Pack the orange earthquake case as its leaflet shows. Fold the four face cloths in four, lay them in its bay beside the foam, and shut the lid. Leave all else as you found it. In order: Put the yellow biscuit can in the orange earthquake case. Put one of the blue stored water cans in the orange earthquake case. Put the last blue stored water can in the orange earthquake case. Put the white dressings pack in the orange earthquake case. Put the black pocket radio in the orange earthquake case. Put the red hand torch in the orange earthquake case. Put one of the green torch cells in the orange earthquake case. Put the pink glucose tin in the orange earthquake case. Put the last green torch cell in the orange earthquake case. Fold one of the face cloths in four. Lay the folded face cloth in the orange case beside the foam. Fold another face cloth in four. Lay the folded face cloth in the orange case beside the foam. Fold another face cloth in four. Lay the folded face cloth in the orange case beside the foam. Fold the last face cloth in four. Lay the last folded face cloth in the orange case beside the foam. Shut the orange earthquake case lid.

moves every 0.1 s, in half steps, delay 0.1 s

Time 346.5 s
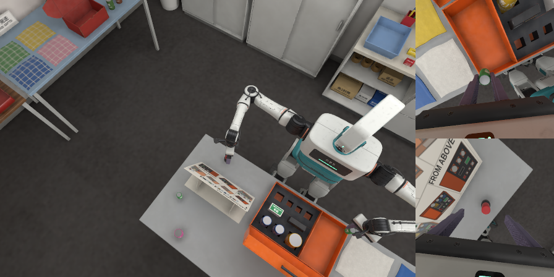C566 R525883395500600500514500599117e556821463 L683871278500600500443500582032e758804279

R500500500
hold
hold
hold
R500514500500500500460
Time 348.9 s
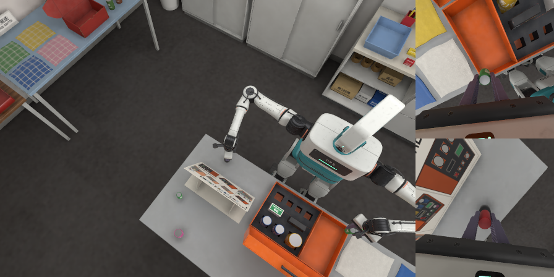C566 R524903395500600500513500599029e555820462 L683871278500600500443500582032e758804279

hold
hold
R500480498
R503458494
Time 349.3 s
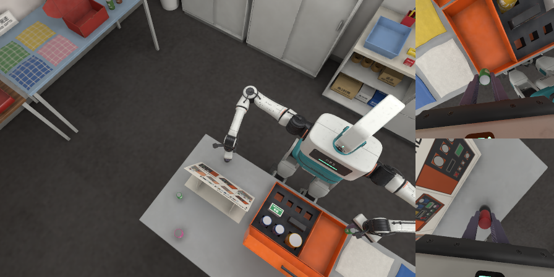C566 R524903395500600500513500599029e555820462 L683871278500600500443500582032e758804279

R509440485
R518434477500498500500
R535448463500494500500
R553468450500492500500
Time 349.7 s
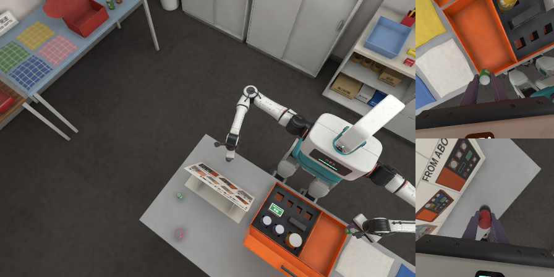C566 R527890391500600500512500599029e555820462 L683871278500600500443500582032e758804279

R561478443500492500500
R563480442500492498500
R563480442500492498500
R563480440500490500500
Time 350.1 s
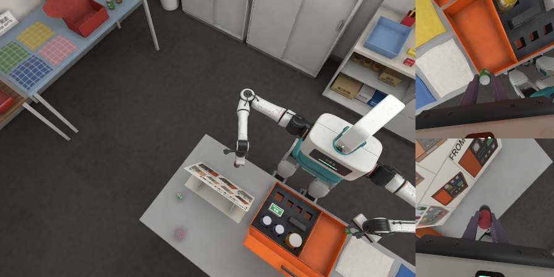C566 R540885379500600500506500600029e550818455 L683871278500600500443500582032e758804279

R563480440498490500500e469474442 Le500502500
R565480442498492498500
R563480442498492498500
R565484442500490498500
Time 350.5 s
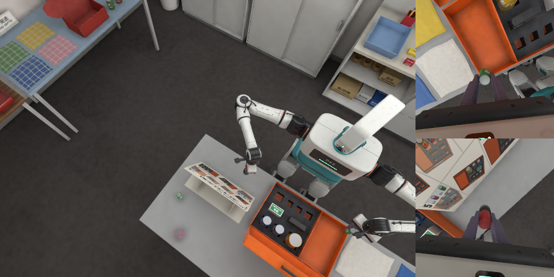C566 R554880366500600500499500600029e542812442 L683871278500600500443500582032e758804279

R568488445500490500500
R572494448498492500500e486472418
R572498449498492498500e492470415
R572500449498490498500
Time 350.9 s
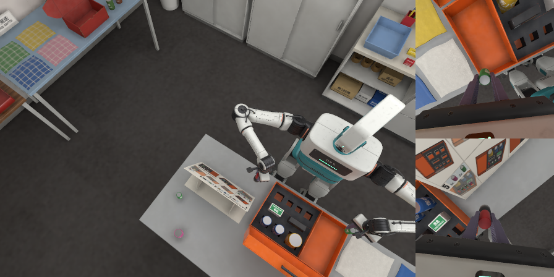C566 R569879353500600500493500600029e537807423 L683871278500600500443500582032e758804279

R574500450498490500500
R574498450498490500500
R574498450500490498500
R574500450500490498500
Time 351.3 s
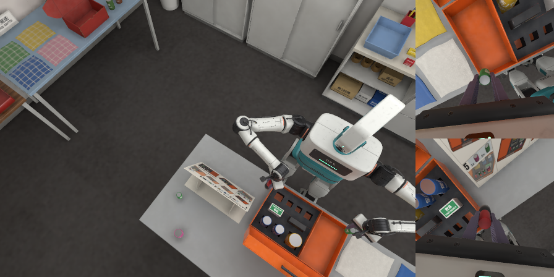C566 R585879342500600500485500599029e538802403 L683871278500600500443500582032e758804279

R572500449498490500500e528486409
R573500452498490500500e535484413
R573498452498492498500e541490416
R574498450498492498500e545496418
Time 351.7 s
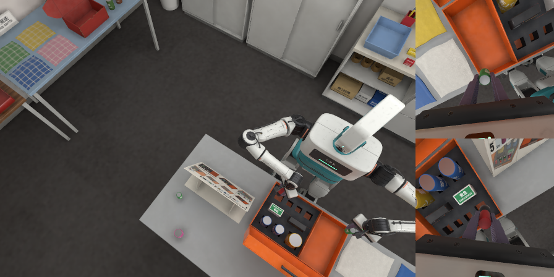C566 R601879331499600500478499597029e544799381 L683871278500600500443500582032e758804279

R574500450498490500500e548500421
R573500452498490500500e553496428
R574498450498490500500
R572498449500490500500
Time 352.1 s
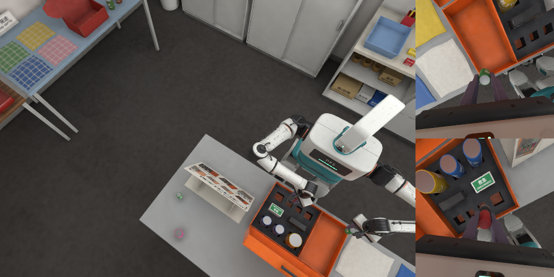C566 R617879320500600500471500596029e554798364 L683871278500600500443500582032e758804279

R571500451500490498500
R573502452498490498500
R571508451498490500500
R565516454498492500500
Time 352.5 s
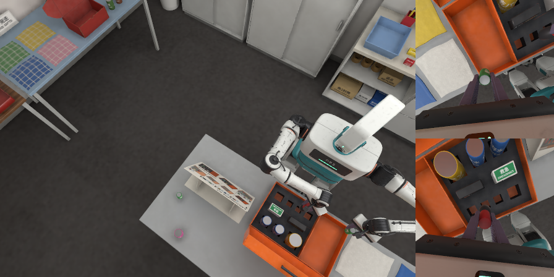C566 R633879309500600501464499593029e568799350 L683871278500600500443500582032e758804279

R549534466498492500500
R532546477498494500500
R516546489
R505538495
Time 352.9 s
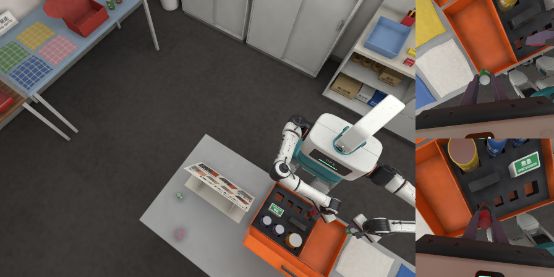C566 R642887302500600500459499591029e580804342 L683871278500600500443500582032e758804279

R500522498
hold
hold
hold
hold
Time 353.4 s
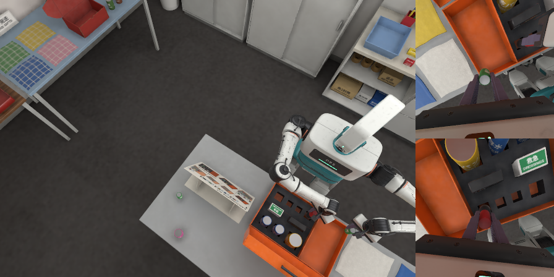C566 R643891302500600500459500591029e581807341 L683871278500600500443500582032e758804279

R500504502
R498510502
R498514500
R500516500
R502516500
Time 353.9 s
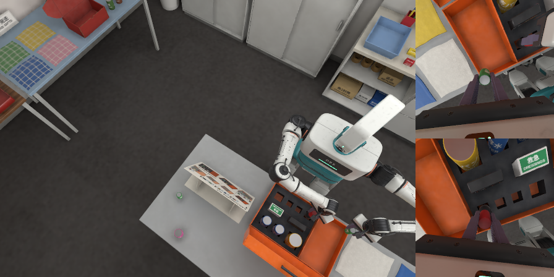C566 R642893302500600500459500591029e580808341 L683871278500600500443500582032e758804279

R500512500
hold
R500500500
hold
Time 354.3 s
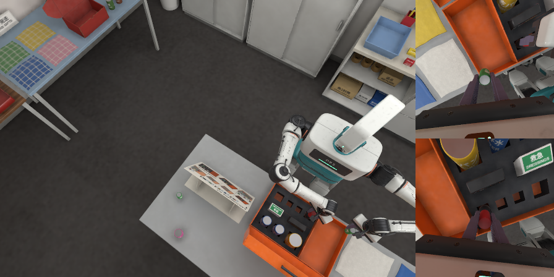C566 R642896302500600500459500591029e581810340 L683871278500600500443500582032e758804279

hold
R500506500
R500514500
R500522500
R500524500
R500522500
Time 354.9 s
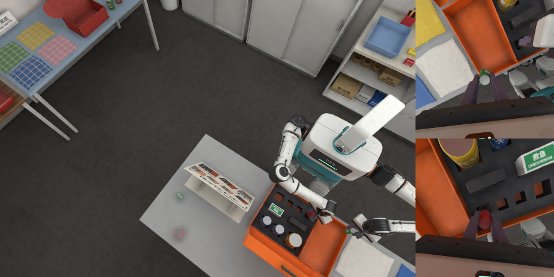C566 R642898302500600500459500591029e581811340 L683871278500600500443500582032e758804279

R500514500
R500506500
hold
hold
